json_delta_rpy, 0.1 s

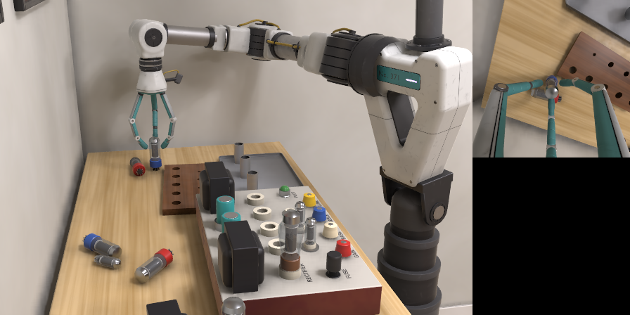R 395 -581 79, 1 -1 -100, 43 90 0, 41, tips 0 -27 200, 23 13 200, -23 14 200. Base. Camera 920 809 570, -46 -82 -34, -87 49 -1

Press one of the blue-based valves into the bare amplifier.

{"arm": {"position": {"x": 0.6, "y": 0.5, "z": 0.2}, "grip": 0.18, "thumb": {"thumb_x": 0.0, "thumb_y": 2.4, "thumb_z": 0.0}, "index": {"index_x": -2.4, "index_y": -1.5, "index_z": 0.0}, "middle": {"middle_x": 2.3, "middle_y": -1.5, "middle_z": 0.0}}}
